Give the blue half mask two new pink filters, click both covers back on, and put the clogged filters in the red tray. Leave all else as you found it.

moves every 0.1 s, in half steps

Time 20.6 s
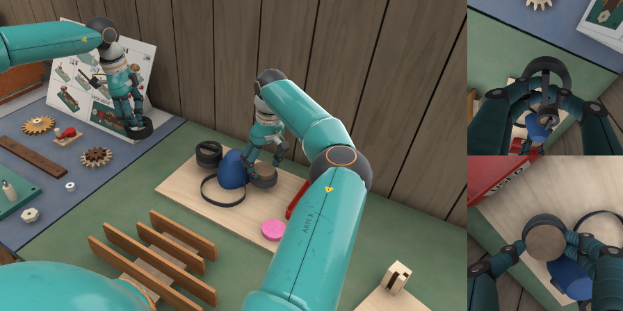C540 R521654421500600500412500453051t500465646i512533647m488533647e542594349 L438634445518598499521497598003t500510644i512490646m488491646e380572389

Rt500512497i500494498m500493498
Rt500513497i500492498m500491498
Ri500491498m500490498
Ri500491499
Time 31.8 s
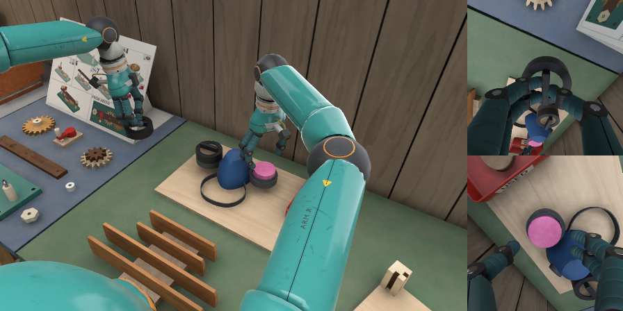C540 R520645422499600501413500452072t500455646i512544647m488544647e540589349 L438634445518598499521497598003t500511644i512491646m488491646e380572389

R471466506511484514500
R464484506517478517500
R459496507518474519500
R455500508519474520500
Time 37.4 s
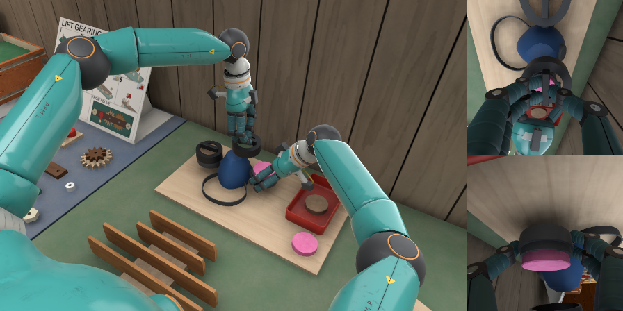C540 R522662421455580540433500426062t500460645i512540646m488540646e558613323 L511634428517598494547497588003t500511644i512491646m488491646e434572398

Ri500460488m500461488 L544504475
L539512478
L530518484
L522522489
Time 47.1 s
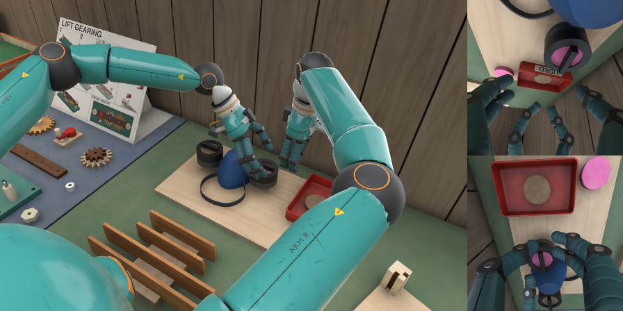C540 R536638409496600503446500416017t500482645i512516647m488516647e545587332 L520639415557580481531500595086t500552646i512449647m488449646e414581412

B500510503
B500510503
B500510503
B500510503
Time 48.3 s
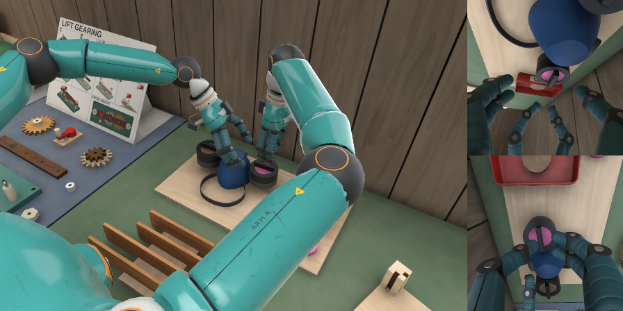C540 R524638417496600503448500415017t500482645i512516647m488516647e535587340 L507639423558580483529500596086t500552646i512449647m488449646e402581417

hold
B500502500
hold
hold
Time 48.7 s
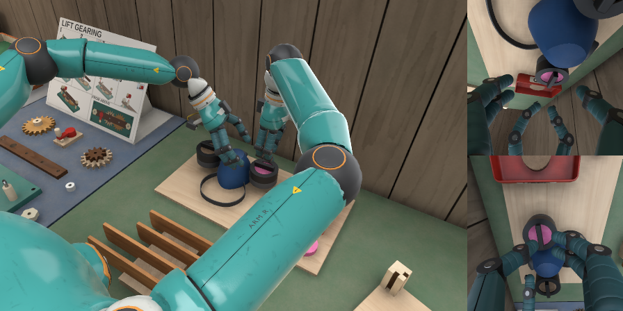C540 R523638417496600503448500415017t500482645i512516647m488516647e534587341 L507639423558580483528500596086t500552646i512449647m488449646e401581417

hold
hold
hold
hold
hold
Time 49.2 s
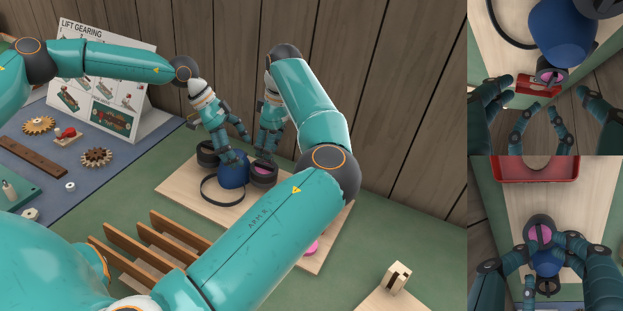C540 R523638417496600503448500415017t500482645i512516647m488516647e534587341 L507639423558580483528500596086t500552646i512449647m488449646e401581417

hold
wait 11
R476500516500508500500 L479500522500508500500
R453500531500516500500 L460500542500516500500
R443500541500520500500 L448502553500520500500
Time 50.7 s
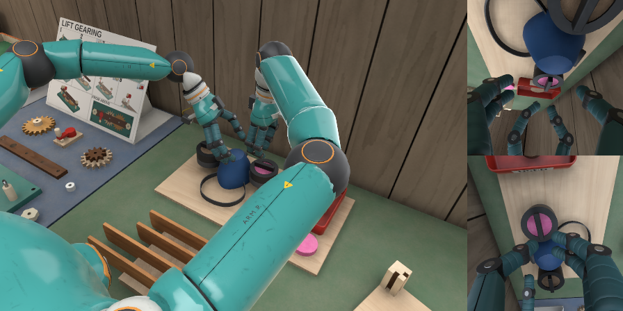C540 R517638421496600503441500419017t500482645i512516647m488516647e531587344 L501639429556580479536500593086t500552646i512449647m488449646e399583419

R448498537500520500500 L452502548500520500500
R468500523 L471500528500512500500
R489500507501504498500 L491500508
hold
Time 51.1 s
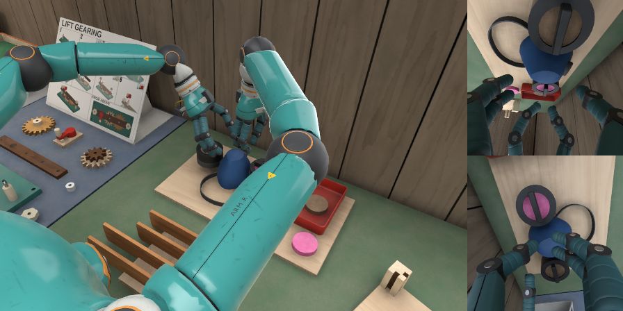C540 R511638425496600503435500424017t500482645i512516647m488516647e525587349 L496639434554580474543500591086t500552646i512449647m488449646e395586421

L500500500500500500500
hold
B500500501
B500498511
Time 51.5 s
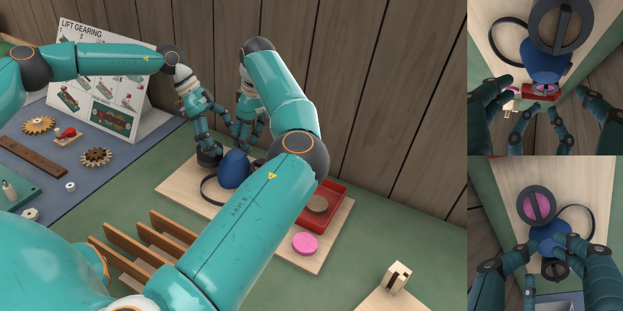C540 R511638426497600503436500423017t500482645i512516647m488516647e525587349 L495639434555580475542500591086t500552646i512449647m488449646e395587421

L501500498 B499496528
B498493545
B498491556
B498490558
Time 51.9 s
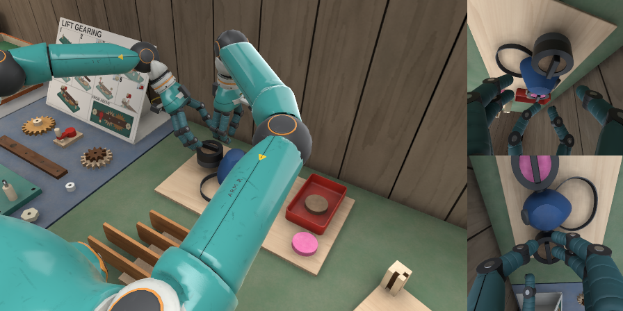C540 R495637435496600503447500415017t500482645i512516647m488516647e520587360 L478639441558580482529500596086t500552646i512449647m488449646e383587415

B498492552
B498494538
B499497518
hold
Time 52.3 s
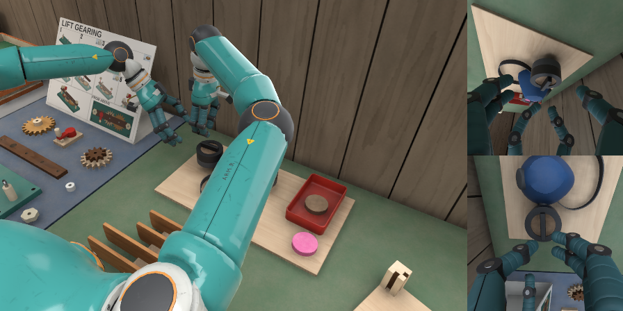C540 R483637440496600502455500411017t500482645i512516647m488516647e515587370 L467639445559580488520500598086t500552646i512449647m488449646e372587409

hold
hold
hold
hold
hold
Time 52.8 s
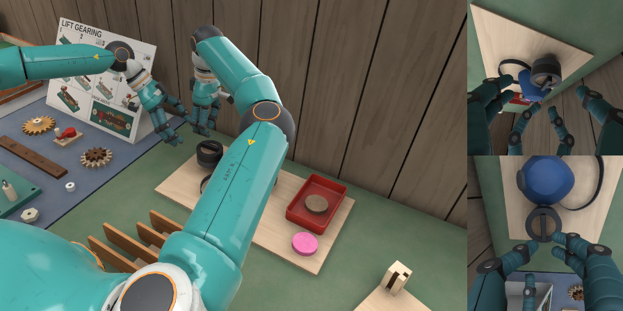C540 R484637440496600503455500411017t500482645i512516647m488516647e515587369 L467639445559580488521500598086t500552646i512449647m488449646e373587409

R503514500500502500500 L519518498t500497500i500502500m500503500
R504526502500504500500 L535536496
R505532504 L541548494t500493500i500504500m500505500
R504530502500502500500 L539544496t500499500i500501500m500501500
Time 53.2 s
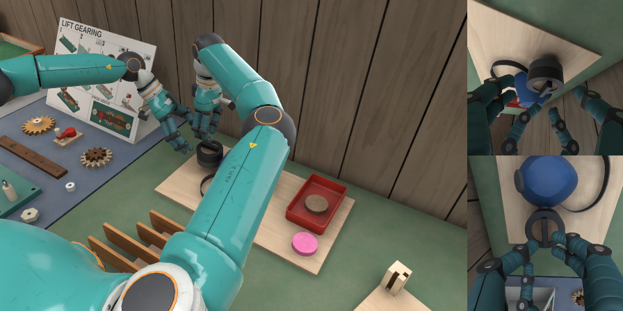C540 R485643441496600502453500412017t500482645i512516647m488516647e516589370 L474647444559580487521500598078t500547646i512452647m488452646e378590409

R500528500500502500500 L535542494t500497500i500503500m500504500
R500526500 L532542493t500502500i500500499m500499500
R500526500 L530542493
R500526500 L530540493i500499500
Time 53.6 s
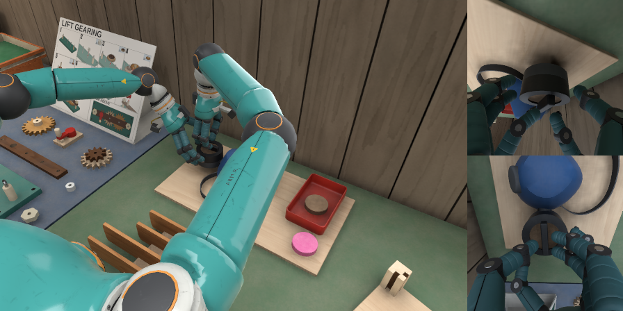C540 R485648441496600502452500412017t500482645i512516647m488516647e516592370 L481655443559580488521500598079t500548646i512452646m488452646e385596409

R500520500 L526536495
R500514500 L522530496
R500506500 L512516499
R500502500 L503506498
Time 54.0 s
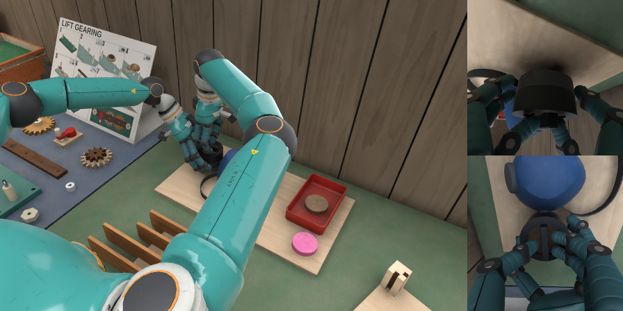C540 R485651441496600502452500412017t500482645i512516647m488516647e517594370 L485661442559580488521500598080t500549646i512452647m488452646e390600408

hold
Rt500503500i500496500m500496500 Lt500496500i500504500m500505500
Rt500504500i500495500m500495500 Lt500495500i500505500
Rt500504500i500495500m500495500 Li500505500m500505500
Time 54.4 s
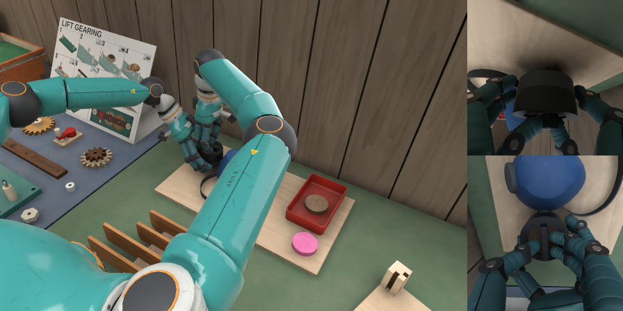C540 R485651441496600502452500412011t500485645i512513647m488513647e517594370 L485661442559580488520500598073t500546646i512455647m488456646e390600408

Rt500504500i500495500m500495500 Lt500502500i500505500m500505500
Rt500504500i500495500m500498500 Li500505500m500505500
Rt500499500i500499500 Li500505500m500505500
Rt500503499i500498499m500497499 Li500505500m500500501
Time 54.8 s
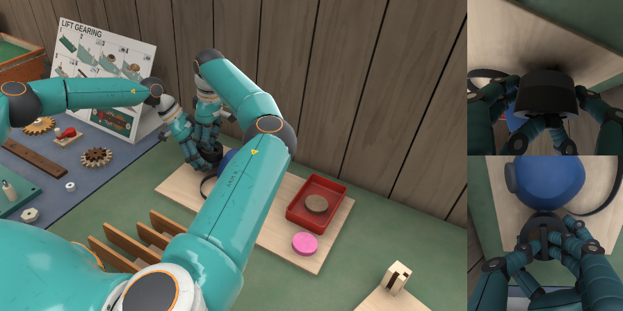C540 R485651441496600503452500412008t500486646i512511647m488511647e517594370 L485661442559580488521500598071t500548646i512459647m488460646e390600408

Rt500507497i500496498m500495498 Lt500497500i500501500m500502500
Ri500495497m500494497 Lt500493500i500503500m500504500
Rt500508497i500494498m500494498 Lt500491499i500505499m500506499
R500500500m500494498 Li500506499
Lt500492499i500508499m500507499
Lt500492500
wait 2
Rt500518491i500487494m500486494 Lt500480498i500515498m500515498
Rt500531481i500476487m500476487 Lt500464491i500528494m500528494
R500498500t500539470i500468480m500468480 L500506500t500452483i500538489m500538489
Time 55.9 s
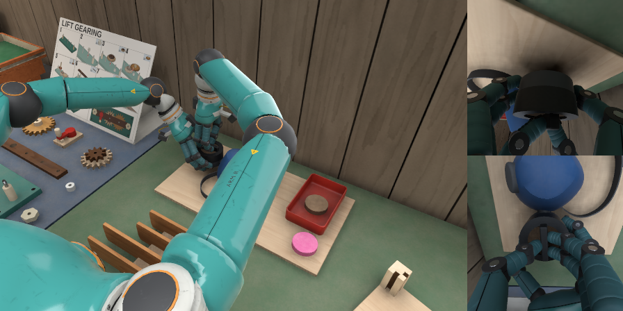C540 R485651441496600502452500412004t500488645i512510646m488509646e517594370 L485661442559580488520500598064t500543645i512462646m488462646e390600408

R500494500i500468480m500468480 L500510500
R500488500t500538471 L498512501t500453481i500540487m500539487
R500480500
R500478500t500537472m500467480 Lt500453482
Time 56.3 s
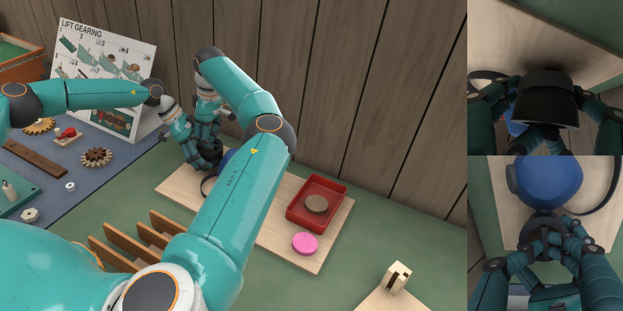C540 R485649441496600503453500412003t500490644i512510646m488510646e516593370 L485661442559580488521500598063t500542645i512462646m488462646e390601408

R500484500
R500480500 L500506500
R500476500 L500504500
R500474500 L500500500
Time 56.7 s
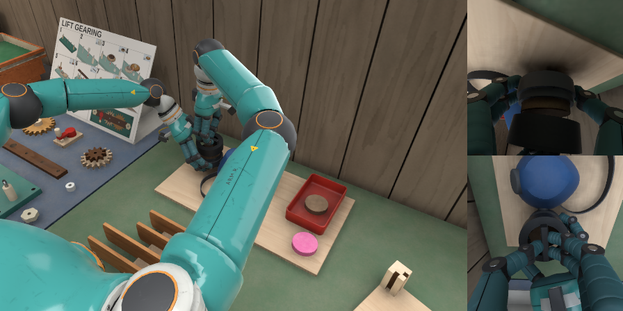C540 R485645440496600503452500412003t500490644i512510646m488510646e516591370 L485661442559579488520500598064t500543645i512462646m488462646e390601408

R500474500 L500496500
R500484500 L498496501
R501494502
hold
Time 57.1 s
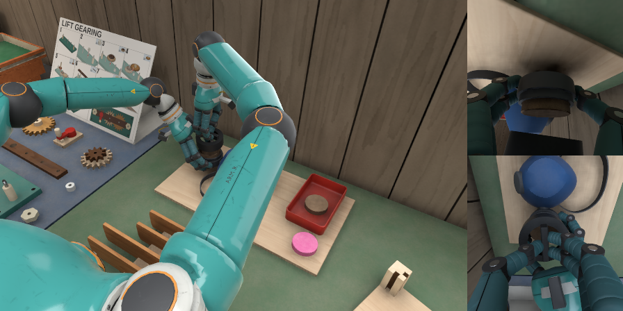C540 R485641441496600502452500412003t500490644i512510646m488510646e516590370 L485661442559580488521500598064t500543645i512462646m488462646e390601408

hold
R516484488e517486490 Lt500462489i500531492m500531493
R537468472e541476474 Lt500486499i500511499m500511499
R552472446e571480454 Lt500501500i500499500m500499500
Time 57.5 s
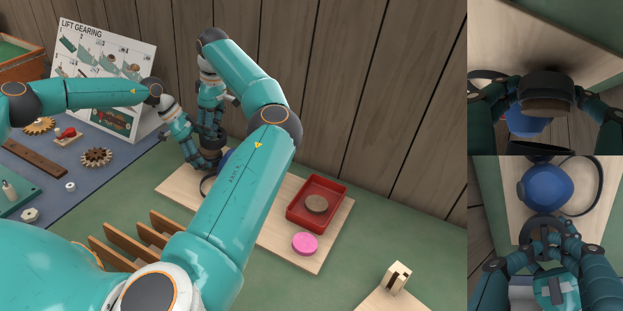C540 R488637438496600503452501412003t500490644i512510646m488510646e520587367 L485661442559580488521500598066t500544645i512461647m488461646e390600408

R556490421e590492440 Lt500502500i500498500m500498500
R559500408e595494426 L502500499t500502500i500498500m500497500
R558504407498500501500e585496424 Lt500503500i500497500m500497500
R556500408e576494418 Lt500508500i500489500m500489500
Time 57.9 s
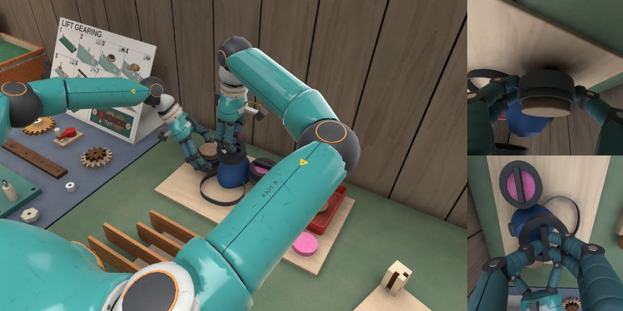C540 R501636420496600503452501412003t500490644i512510646m488510646e539585352 L485661442559580488520500598072t500547645i512458647m488458646e390600408

R555502406 L497496500m500491500
R555502406 L484478502t500503501i500493500
R556506408 L468462507
R556510408498500501500 L451454512
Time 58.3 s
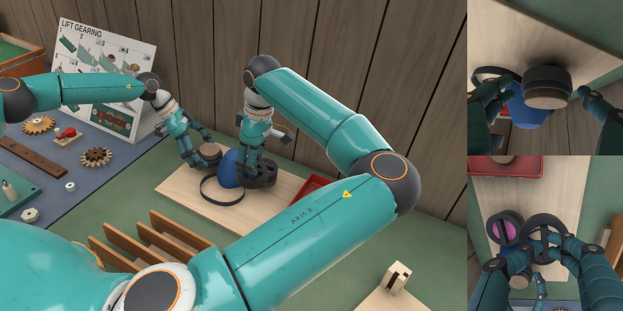C540 R513637400496600503452501412003t500490644i512510646m488510646e552584332 L481656443559580488520500598087t500553646i512449647m488450646e386597409

R551522414 L441458512t500499500
R538546437t500536473i500467479m500467479 L431466514
R522570463 L425474516
R509584486e507520490 L420476517
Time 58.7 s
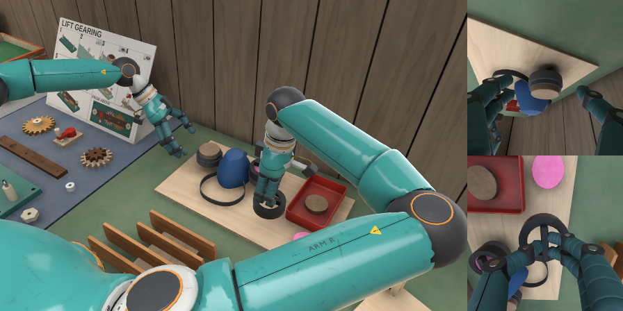C540 R521646386495600503452500412003t500490644i512510646m488510646e559586317 L467649446559580488520500598086t500552646i512449647m488449646e373592410

R503584498e504522502 L425478516
R500566500e500518510 L453486510
R500542500t500529482i500474486m500474486
R501520502t500511495i500491496m500490496
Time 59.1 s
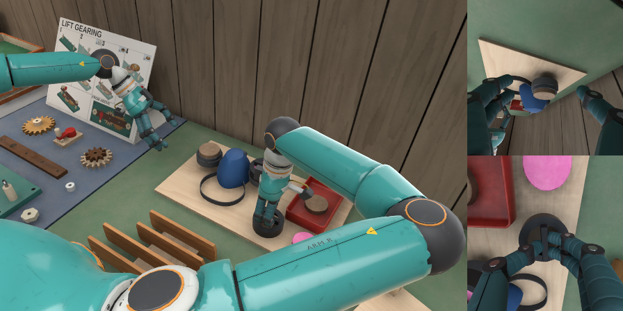C540 R522660386495600503452500412003t500490644i512510646m488510646e559590318 L457645448559580488520500598086t500552646i512449647m488449646e364590410

R501508502t500499500i500501500m500501500
Rt500498500i500502500m500502500
Rt500498499i500503500m500503500
Rt500498500i500503500m500503500 L500500500
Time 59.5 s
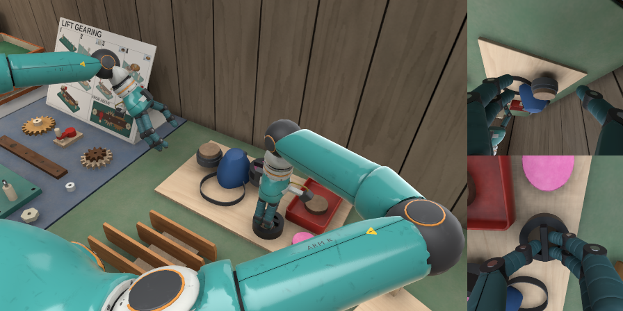C540 R522661386495600503452500412009t500486644i512512646m488512646e559590318 L457646448559580488520500598086t500552646i512449647m488449646e364590410

Rt500498500i500503500m500503500
R500500500i500503500m500503500
Ri500503500m500503500
Rt500498501
hold
Rt500498501m500501500
hold
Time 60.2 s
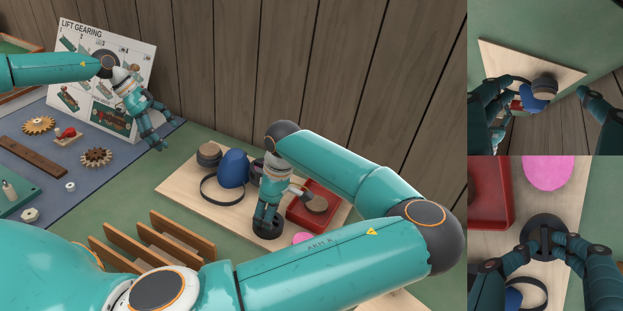C540 R522661386495600503452500412016t500483645i512516646m488516647e559590318 L457646448559580488521500598086t500552646i512449647m488449646e364590410

R500494500t500495500i500504500m500505500
R500464500t500487500i500513500m500513500
R498434501t500479500i500521500m500520500
R495420506t500479500i500522500m500521500
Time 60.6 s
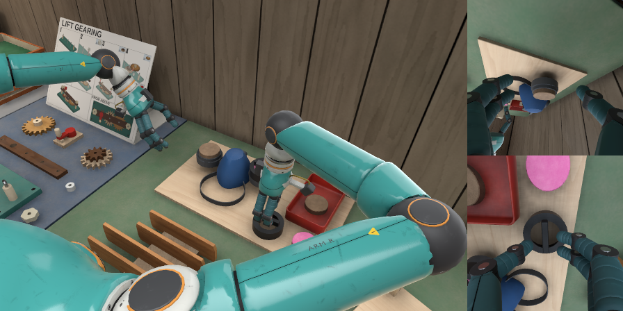C540 R522654386495600503452500412039t500471646i512527647m488527647e559588317 L457646448559580488521500598086t500552646i512449647m488449646e364590410

R489422516500502500500i500515500
R474438539499512498500
R458456564497522500500
R446476578497526500500e460494593
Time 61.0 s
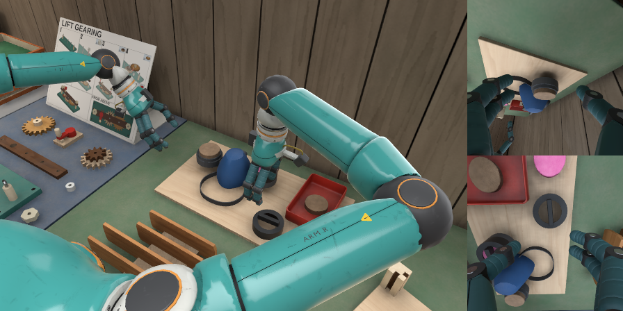C540 R517640394496600502445500416067t500458645i512541647m488541647e555586326 L457646448559580488520500598086t500552646i512449647m488449646e364590410

R442488583499526498500e452496593
R444494585500526497500e446498591
R444496585500526497500
R444494585500524497500
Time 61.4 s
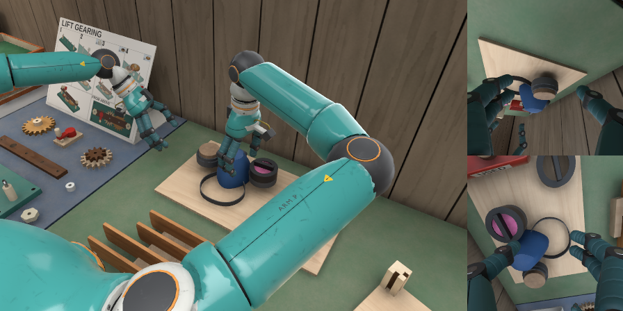C540 R504638412498600501430499429067t500457645i512542647m488541647e544585346 L457645448559580488521500598086t500552646i512449647m488449646e364590410

R444496585499524498500
R444494585499526498500
R444496585500526497500
R444500582500526497500
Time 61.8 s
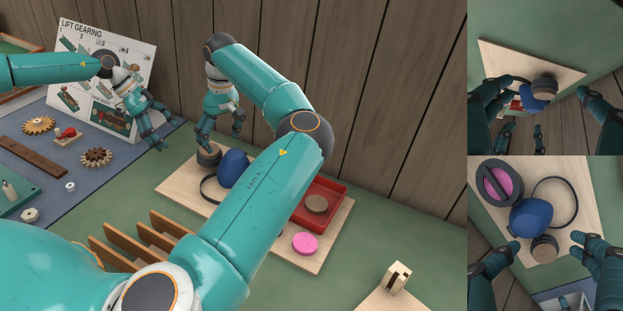C540 R492637430499600500418499443067t500457645i512542647m488541647e526586363 L457646448559580488520500598086t500552646i512449647m488449646e364590410

R451512574500524497500
R469532548502514499500e438512534
R487546522
R500534507
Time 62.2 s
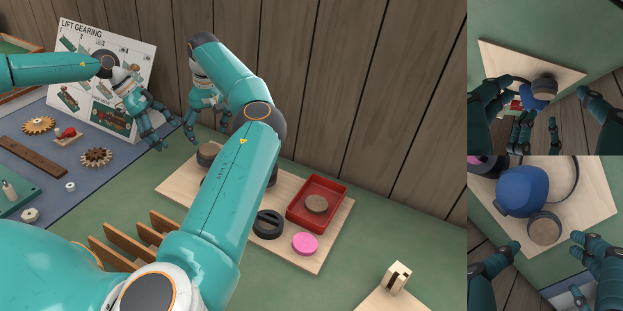C540 R484643441500600499412500452067t500457645i512542647m488541647e512589371 L457646448559580488520500598086t500552646i512449647m488449646e364590410

hold
hold
hold
R500522500t500501500
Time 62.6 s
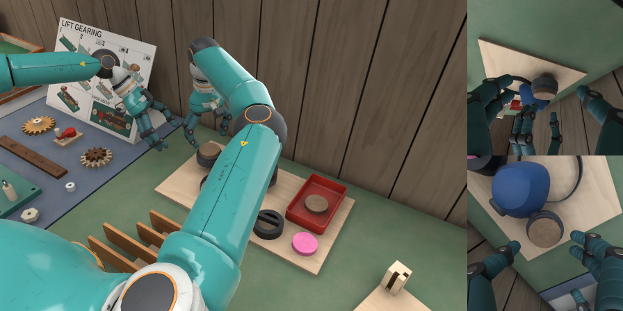C540 R484645441500600500412500452067t500457645i512542647m488541647e512590371 L457646448559580488521500598086t500552646i512449647m488449646e364590410

R503544500t500504500i500497500m500497500
R503548500t500502500i500498500m500498500
R500534500t500504500i500496500m500496500
R500518500t500499500i500499500m500499500
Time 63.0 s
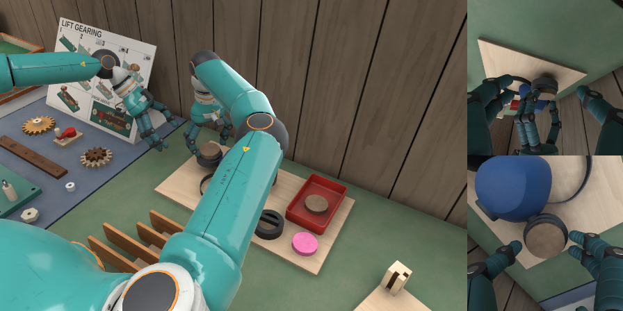C540 R485653441500600500412500452063t500460645i512540647m488539647e513594371 L457646448559580488520500598086t500552646i512449647m488449646e364590410

Rt500499500
R500500500t500499500m500501500
R500500500t500504500i500496500m500496500
Rt500505500i500495500m500495500
Rt500505500i500495500
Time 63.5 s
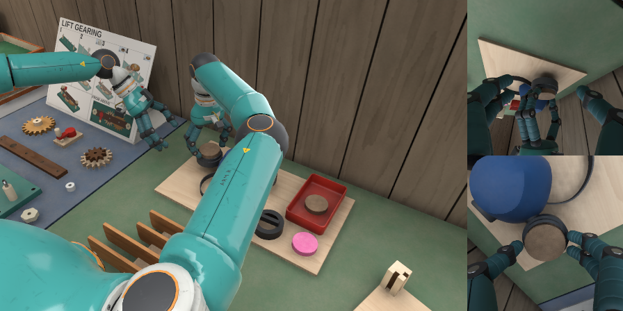C540 R485654441500600500412500452057t500462645i512536647m488536647e513595371 L457646448559580488520500598086t500552646i512449647m488449646e364590410

Rt500505500i500495500m500495500
Rt500505500i500495500m500495500
Rt500501500i500495500m500495500
Rt500503500i500498500m500498500
Rt500507499i500496499m500496499
Rt500512497i500493498m500493498
Rt500512497i500492498m500492498
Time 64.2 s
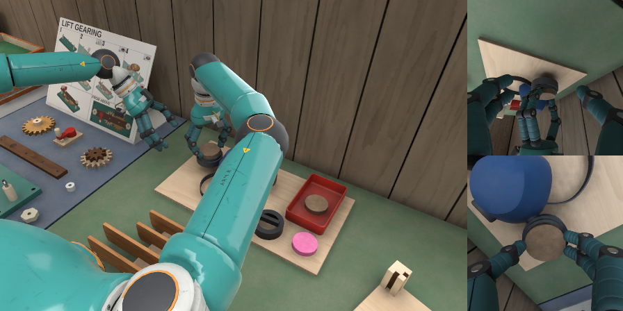C540 R485654441500600500412500452049t500466646i512532647m488532647e513595371 L457646448559580488520500598086t500552646i512449647m488449646e364590410

Rt500512497i500491498m500491498
hold
hold
R500468500
R502436499
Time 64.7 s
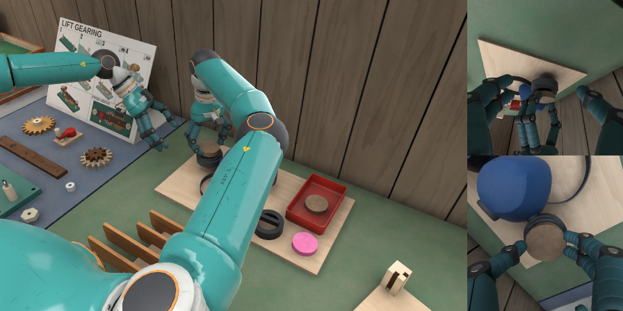C540 R485650441500600500412500452049t500467645i512532646m488532646e513594371 L457646448559580488521500598086t500552646i512449647m488449646e364590410

R512422493
R531432484500498500500e521460484
R561458472498494501500e552472466
R589486458498492501500e576488455
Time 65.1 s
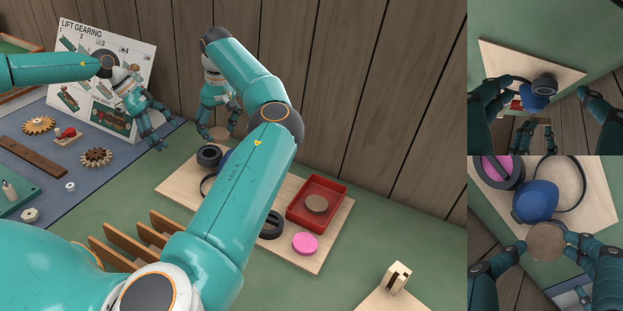C540 R494638437500600500414500450049t500467645i512532646m488532646e518586368 L457646448559580488520500598086t500552646i512449647m488449646e364590410

R601502452498492501500e585500446
R603504450500490500500e580500443
R600504450499490498500
R599506448499490498500
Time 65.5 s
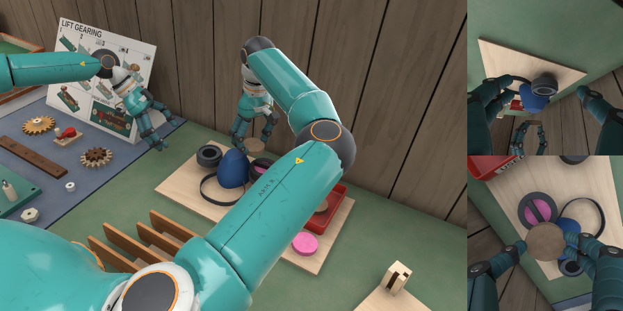C540 R516639426500600500417500444049t500467645i512532646m488532646e536586355 L457646448559580488520500598086t500552646i512449647m488449646e364590410

R598510447500490500500
R597514442498490501500
R592518439498490501500e551502432
R590520437499490498500e546500431
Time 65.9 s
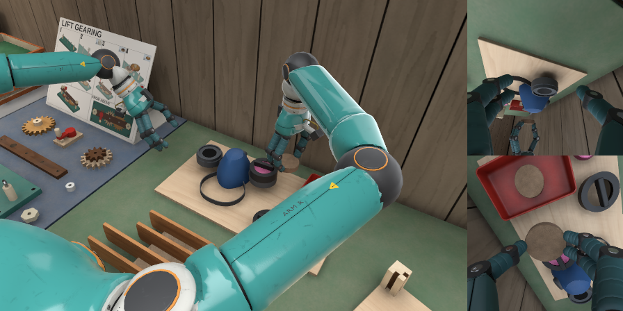C540 R537642413500600500422500438049t500467645i512532646m488532646e548587341 L457646448559580488520500598086t500552646i512449647m488449646e364590410

R590522437499490498500e540500433
R586528441500490500500
R562546456
R538558474500496500500
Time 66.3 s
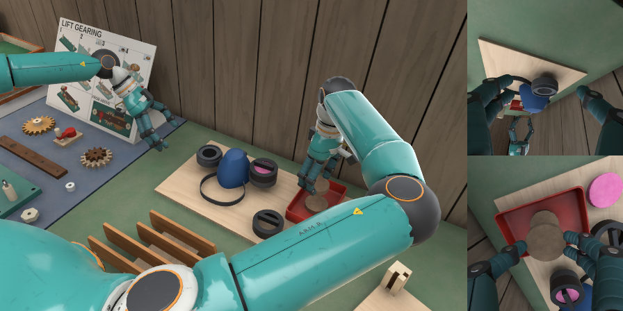C540 R552650403500600500425500433049t500467645i512532646m488532646e556589328 L457646448559580488520500598086t500552646i512449647m488449646e364590410

R517544490
hold
hold
hold
R500516500
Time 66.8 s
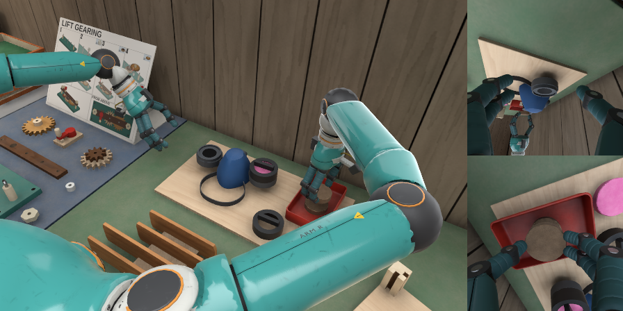C540 R554654402500600500426500433049t500467645i512532646m488532646e557591326 L457646448559580488520500598086t500552646i512449647m488449646e364590410

R500532500
R500534500
R498522501t500509498i500493499m500493499
R499512498t500503500i500498500m500498500
